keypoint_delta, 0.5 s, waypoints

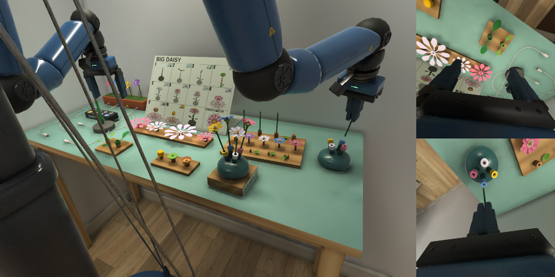R 386 302 630, 16 96 22, -65 -7 76, 3. L -354 244 800, 2 99 10, -98 0 20, 94. Base. Camera 455, -3 48 88, 100 7 0

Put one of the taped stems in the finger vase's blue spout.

R497507501498500504504500498 B500500500
